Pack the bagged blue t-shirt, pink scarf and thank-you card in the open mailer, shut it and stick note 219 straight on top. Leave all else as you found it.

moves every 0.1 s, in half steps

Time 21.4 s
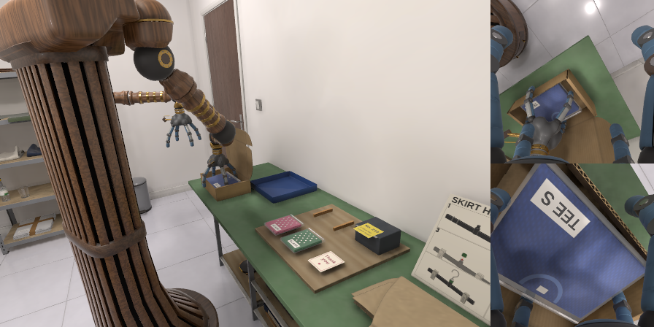C518 R447663664498600499457500590195t500389677i601500679m501611676r392501677e468564566 L393601697500600500440500580195t500610679i610500679m500390679r390500679e292521673

R499532496
R501526498
R501520498t500504501m499495502r504499501
Rt500499500m500500501r500500501
Ri501500500m500501500r499500500
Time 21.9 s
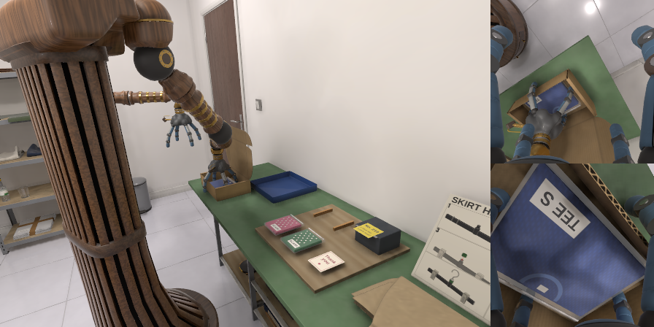C518 R447670664498600499457500590195t500388676i601500679m501612676r391501677e465565567 L393601697500600500440500580195t500610679i610500679m500390679r390500679e292521673

Rt500499500i502500500m500501500r498500500
Rt500499500i503500500m500501500r498500500
Rt500498500i503500500m500502500r497500500
Rt500494497i511500497m499506498r493500497
Rt500489493i516500493m499510495r490500494
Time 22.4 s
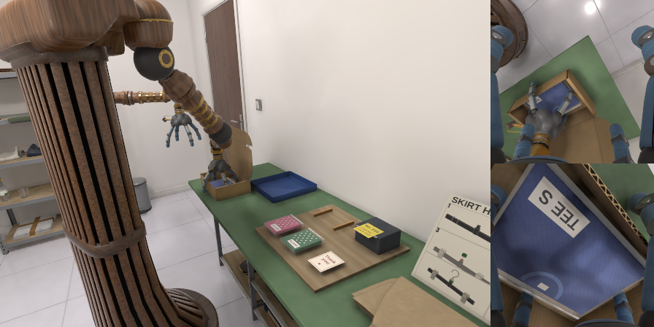C518 R447670664498600499457500590195t500383675i607500679m501617675r386501677e465565567 L393601697500600500440500580195t500610679i610500679m500390679r390500679e292521673

Rt500489492i518500491m499510493r488500492
Rt500495496m500506495
Ri506500496m500502498r496499497
Rt500501501
Rt500501501
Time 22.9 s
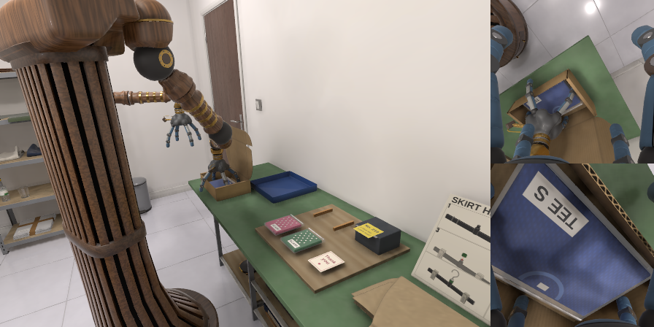C518 R447670664498600499457500590195t500374668i624500670m500626669r376500669e465565567 L393601697500600500440500580195t500610679i610500679m500390679r390500679e292521673

Rr499500500
Rm500499500
hold
Rr498500499
R499498496
hold
Rr499500500
R499498496r501500500
Rr501500500
R498498494
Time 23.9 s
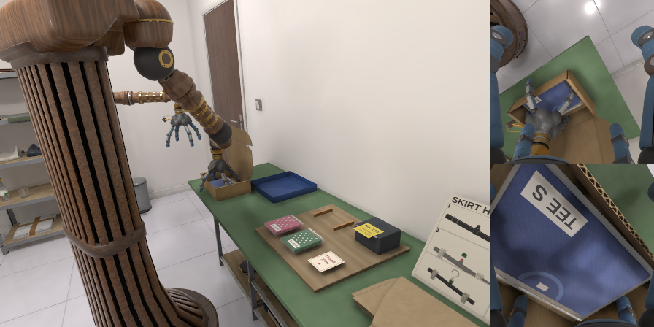C518 R446670664498600499457500590195t500375669i624500669m500625669r376500669e465565567 L393601697500600500440500580195t500610679i610500679m500390679r390500679e292521673

R497498495
hold
hold
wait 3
R503496495
hold
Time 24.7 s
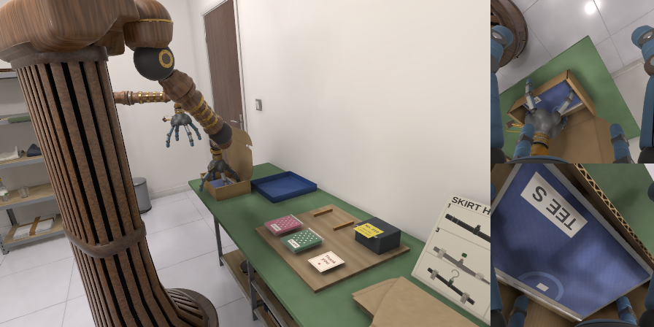C518 R446670663498600499457500590195t500375669i624500669m500625669r376500669e465565566 L393601697500600500440500580195t500610679i610500679m500390679r390500679e292521673

hold
hold
hold
R501470496e512488505
R501440496e525486500
R501424498e528488497
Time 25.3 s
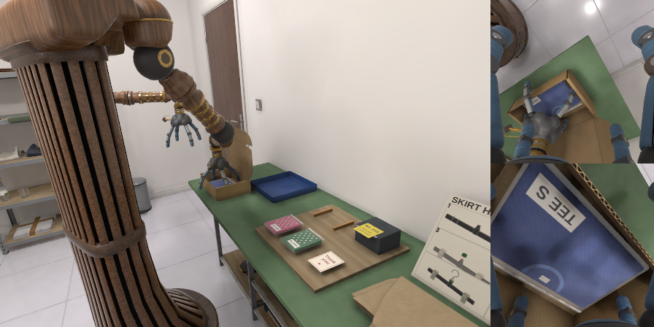C518 R446664663498600499457500591195t500375669i624500669m500625669r376500669e469564565 L393601697500600500440500580195t500610679i610500679m500390679r390500679e292521673

R500424492
R509430473498504501500
R518442450498508501500
R527464423498512501500
R537484404498514501500t500503502i497500502m500498502r502500502e533538413
